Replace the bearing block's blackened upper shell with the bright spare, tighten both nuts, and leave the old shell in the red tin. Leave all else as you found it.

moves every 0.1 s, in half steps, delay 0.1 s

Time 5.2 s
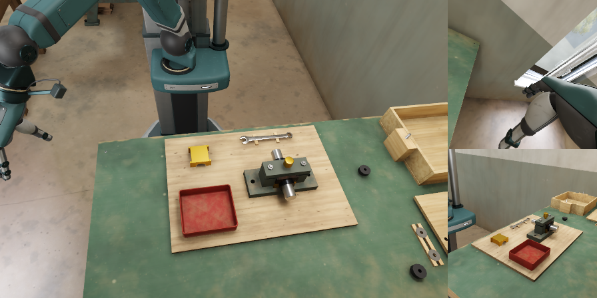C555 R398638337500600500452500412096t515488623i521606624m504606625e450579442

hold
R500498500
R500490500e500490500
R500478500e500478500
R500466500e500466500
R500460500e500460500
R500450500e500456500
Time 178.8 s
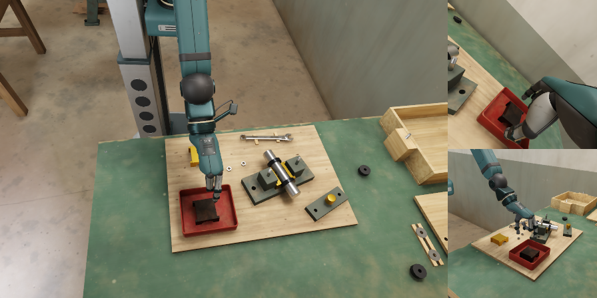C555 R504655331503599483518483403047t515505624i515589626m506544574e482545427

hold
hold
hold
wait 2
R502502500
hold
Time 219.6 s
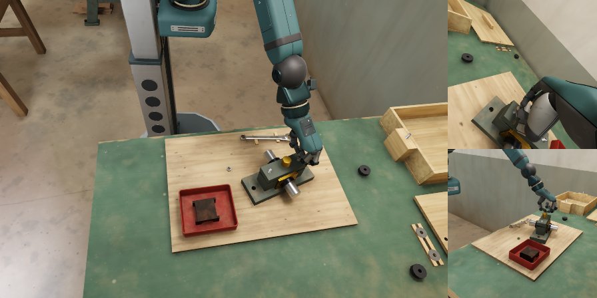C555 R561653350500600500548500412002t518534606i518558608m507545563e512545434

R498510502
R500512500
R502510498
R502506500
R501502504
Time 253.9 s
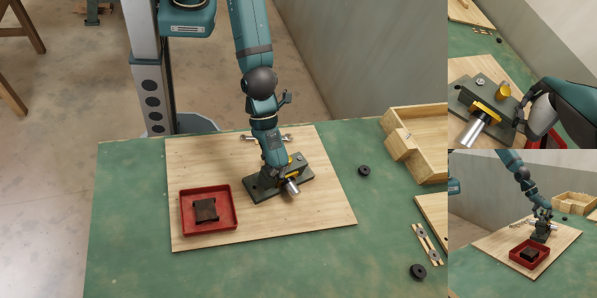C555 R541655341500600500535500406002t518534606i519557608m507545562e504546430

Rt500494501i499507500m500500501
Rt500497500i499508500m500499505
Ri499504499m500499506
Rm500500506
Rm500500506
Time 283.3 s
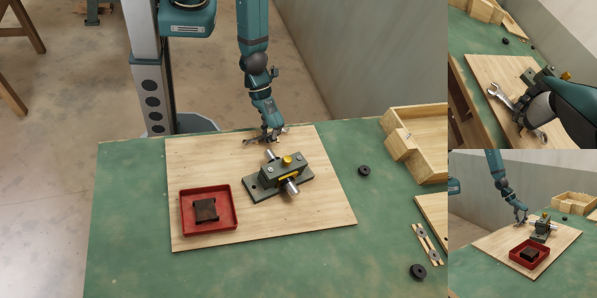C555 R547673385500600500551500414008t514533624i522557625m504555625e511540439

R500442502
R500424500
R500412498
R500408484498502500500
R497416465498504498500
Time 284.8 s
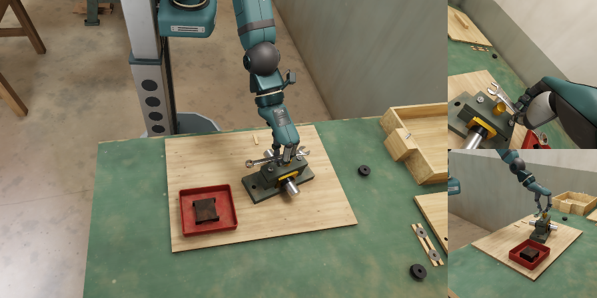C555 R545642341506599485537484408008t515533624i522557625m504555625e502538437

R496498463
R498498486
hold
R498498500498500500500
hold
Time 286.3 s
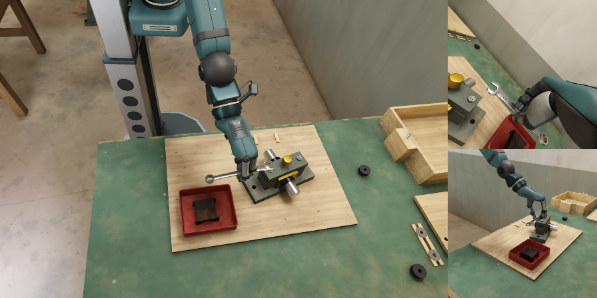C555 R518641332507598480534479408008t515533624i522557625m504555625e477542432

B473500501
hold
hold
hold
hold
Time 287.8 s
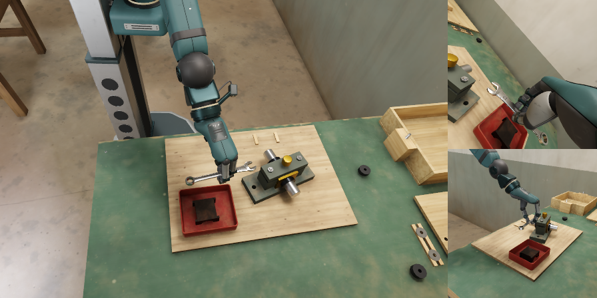C555 R511642330503599483541483410008t515533624i522557625m504555625e467544431

R546508489507480517500
R544510489506480515500
R538510490506484513500
R527518494505488509500
R516524498
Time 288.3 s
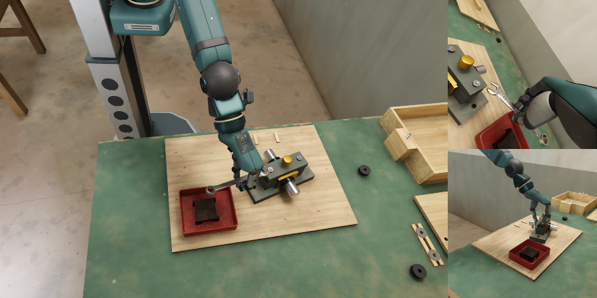C555 R521644328491599489557496418008t515533624i522557625m504555625e473553426

R506518501
R502504500
R500500500500498500500
hold
R500500500500500500500
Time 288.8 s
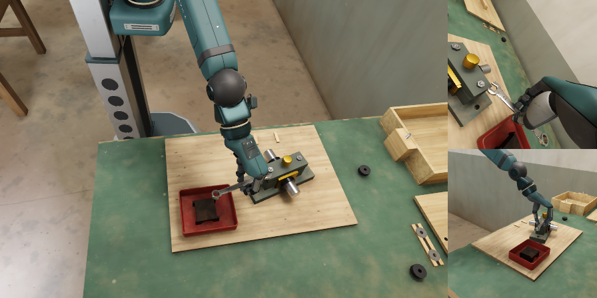C555 R523648327489599489559498420008t516533624i522557625m504555625e474556425

hold
R504494503499504496500
R510488504495506491500
R516482504494510485500
R517480507493512483500
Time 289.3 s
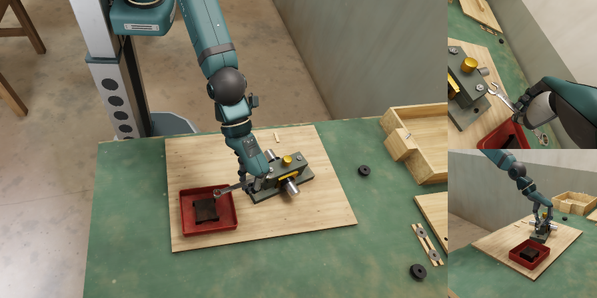C555 R525646327493599488557494418008t516533624i522557625m504555625e474555425

R519482507493512481500t502521492i498486494m500492496
R519482507493512481500
R517484507495510483500
R514488504496508487500
R508492501497504491500
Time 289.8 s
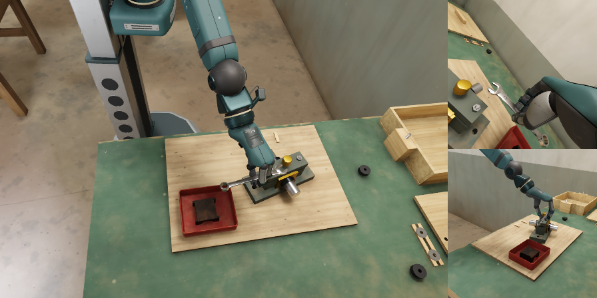C555 R530642329508598482546481413008t515533624i520557625m503555625e474551428

hold
hold
hold
B496500500
B483500500
B467500500
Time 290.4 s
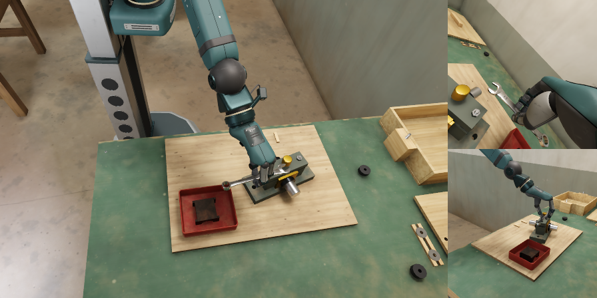C555 R530641329510598481545479413008t515533624i520557625m503555625e474550429

B456500500
B454500500
B461500500
B476500501
hold
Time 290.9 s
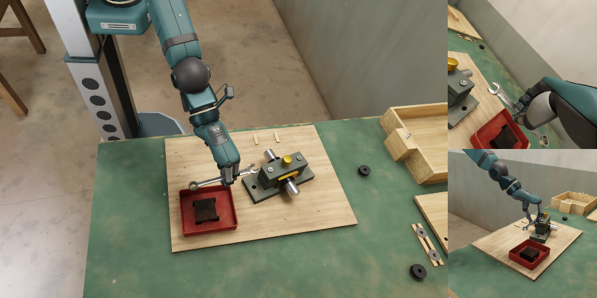C555 R510641328510598481545479413008t515533624i520557625m503555625e455550428

hold
hold
hold
R496498501500500500500
hold
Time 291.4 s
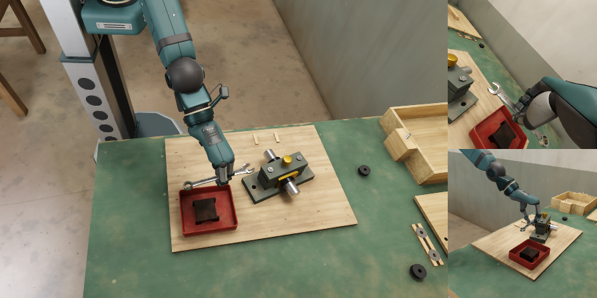C555 R508641328510598481545479413008t515533624i520557625m503555625e452550428

hold
hold
hold
R512500498501496504500t501521492i500486495
R525502496503490509500
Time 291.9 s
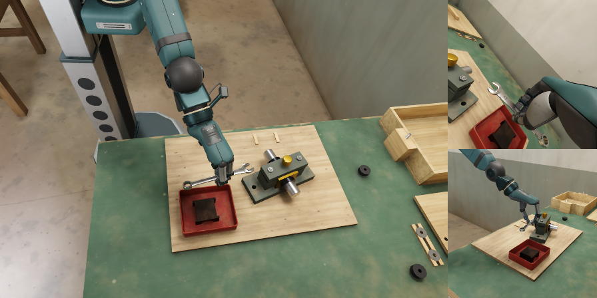C555 R508641329510598481545479413008t515533624i520557625m503555625e452550428

R535504493504486513500
R540506492503484517500
R546506493503480517500
R548508493505480517500
R544508493506482515500
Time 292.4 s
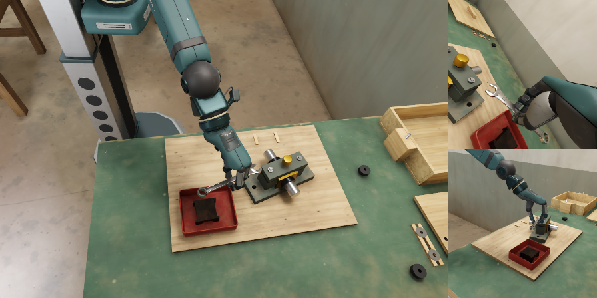C555 R517643327500599485558488419008t514532624i522556625m503555625e457557426

R537510494504484513500
R525518496501488508500
R514524498499494504500
R506518499
R502506500500500500500
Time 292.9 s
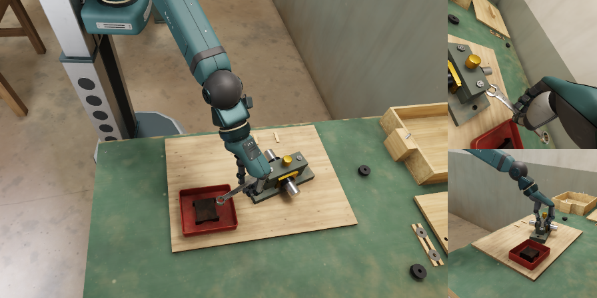C555 R524647326491599487567497426008t514532624i522556625m503555625e462568422

Rt504522492
hold
R500500502500502498500
R497512504507512493500
R495524505512520488500
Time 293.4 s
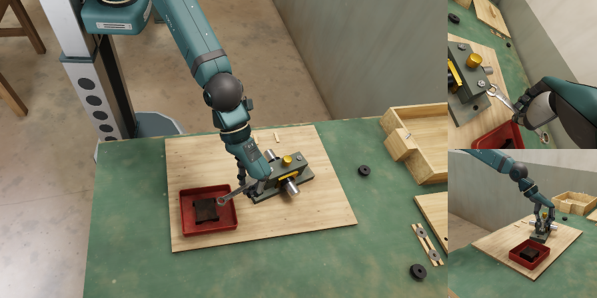C555 R525648326492599488567496426008t514532624i522556626m503555625e462568422

R499526508510516489500
R503516509
R505508509
R505502507
R505500505i498486494
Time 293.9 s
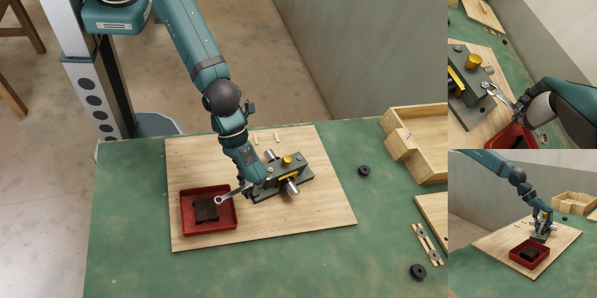C555 R525653328497600494559497419008t514533624i522556626m503555625e463569422

R508500503
R510496504497494504500
R512494502495490505500
R504498503498498500500
R497506508505510495500
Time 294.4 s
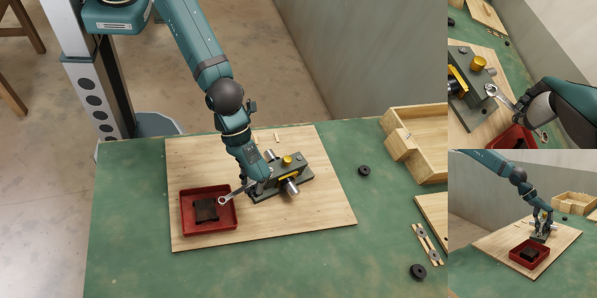C555 R527652328495600492562497422008t514532624i521556625m503555625e464570422

R493508509509516491500
R493508509509516491500
R499502504502504498500
R506496501495490505500
R510490500493484509500
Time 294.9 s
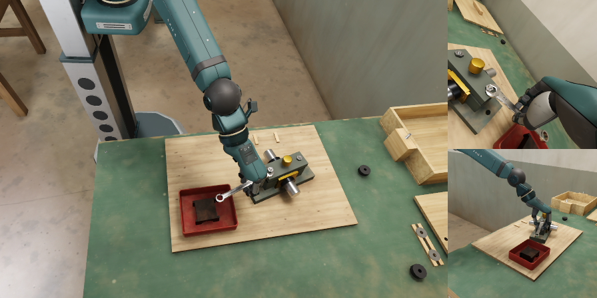C555 R526654330500600497555498417008t514533624i521556625m503555625e463568423

R510492500493484509500
R504498501498498502500
R497506506505510493500
R495504505507512493500
R497502504
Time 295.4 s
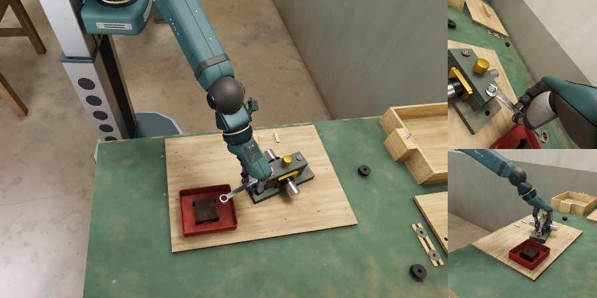C555 R527653330498600494560497420008t514533624i521556625m503555625e464569423

hold
hold
R498500500502504498500t505522492
R498500500503508496500
R498500500505512493500
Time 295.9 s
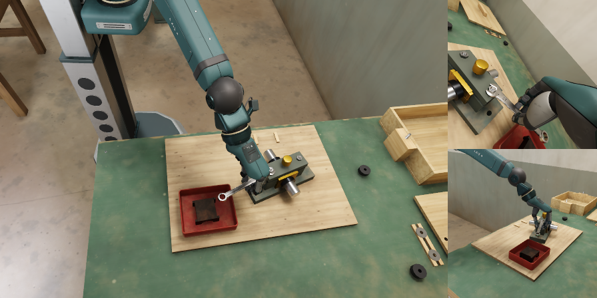C555 R527653331499600497557498418008t514533624i521556625m503555625e464569423

R498500500505512493500
R498500500507512493500
R498500498505510495500
R498500498503506496500
hold
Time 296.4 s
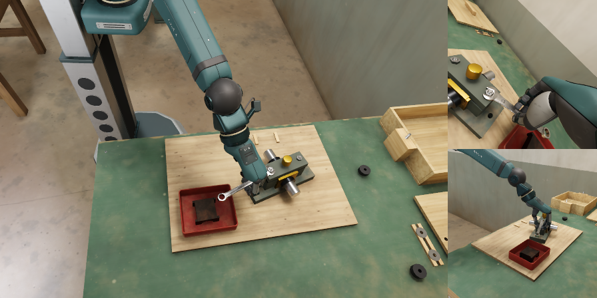C555 R527654331505600501548499413008t513532624i521555625m503556625e463569423

hold
R495498507
R492498515
R489498519498500500500
R489500521
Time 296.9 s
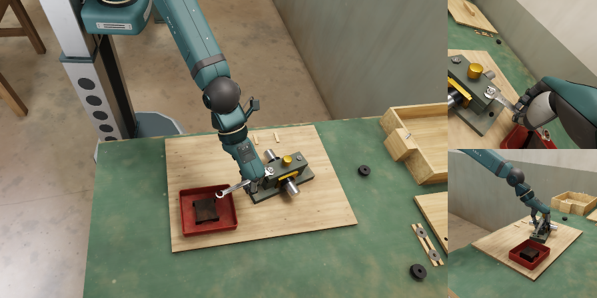C555 R526654332505600501548498412008t514533624i521556625m503556625e463567423

R490500523
R492500523500498500500
R494500525498498502500
R496500526498496502500
Rt501520493i499482493
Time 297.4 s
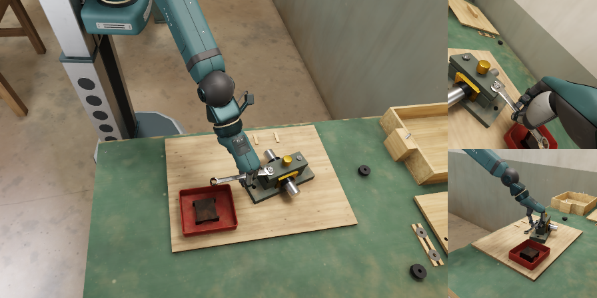C555 R524654337506600499549496413008t518534624i521559626m503554625e462561426

hold
hold
R501500520500498502500
R501500531498496502500
R502500529t498519493m501493497
hold
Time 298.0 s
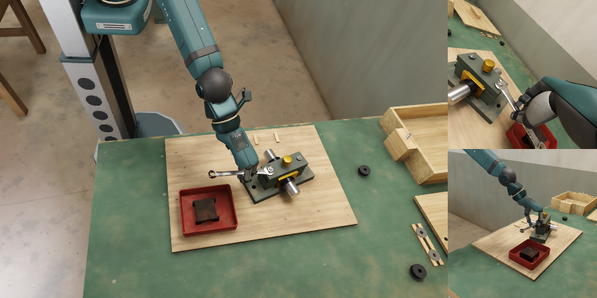C555 R523654339506600498550495414007t520535624i522560627m504553624e461558427

Rt495518493m501496499
hold
hold
R508500503t494518493
R507500495502500500500
R505502495503506496500
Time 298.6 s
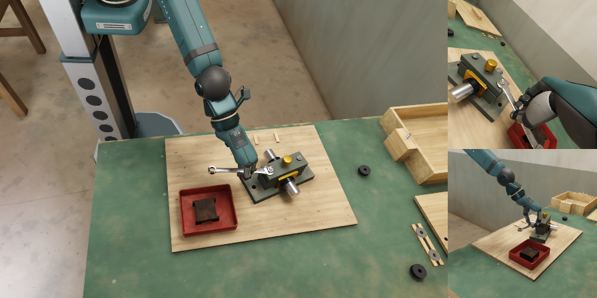C555 R523654340506600498550495414007t520535624i522561627m504553625e461557428

R502504498505512493500t493519493i498480492
R500506502506514491500
R500506502506516489500
R496506501506518489500
R494506499508516489500
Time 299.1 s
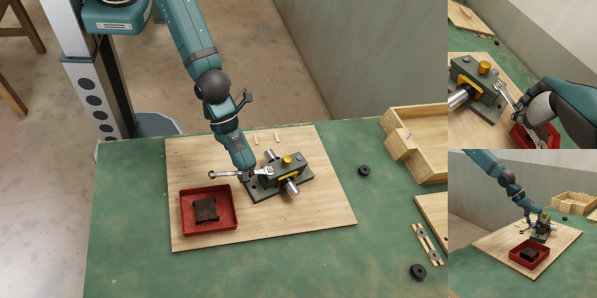C555 R523655339512599501541496409008t517533624i520558626m504553625e461558427

R496502499505510493500
R500500502
R502498502500500500500
Rt496520492i500483493m500494497
hold
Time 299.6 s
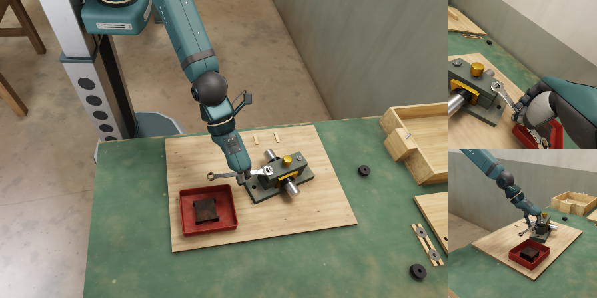C555 R522656339518598503533497406008t516533624i520558626m504554626e460559426

R498500502
R494500499500502500500
R490498498
R490498498500502500500
R490496498
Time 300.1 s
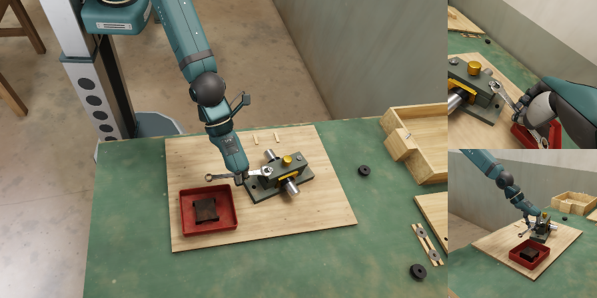C555 R521656338518598503532497405008t515533624i521558626m504554625e460558426

R488492498500502500500
R488482496
R488470496t502520493i499487494m501489494
R486456498
R476448500498500502500t506520493i499489495
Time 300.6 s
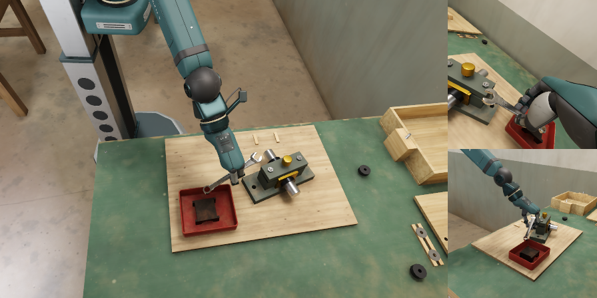C555 R518651337517598503531497405008t508533624i521553625m504557626e458556427

R447456502493500503500
R418474503489502504500
R400488505487502504500
R396492506487502506500t506521493m501491496
R394492506487504506500
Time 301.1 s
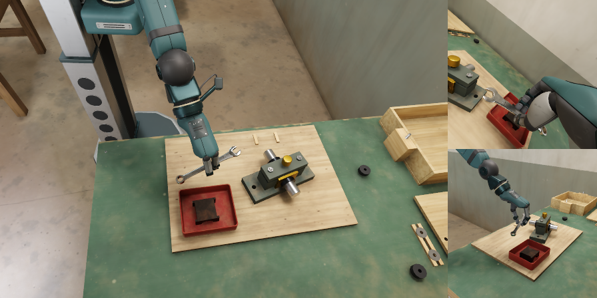C555 R500644338515599494530490405008t510532624i520554624m504556626e450545431

R392492503487504508500
R392492503489504508500
R398492504489506508500t505522493i500489496
R413494503491506507500
R429496501493504507500
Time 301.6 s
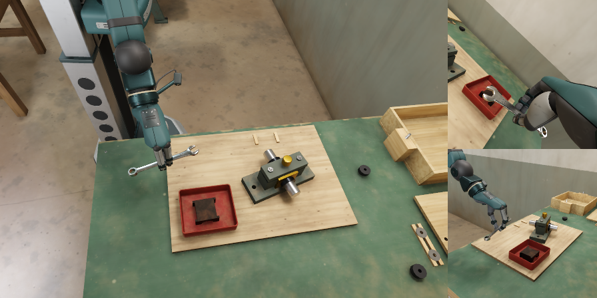C555 R474642338508598483527481405008t512532624i521554625m505556626e439537435

R458498499495502505500
Rt505521492i499487494
R496498499
hold
hold
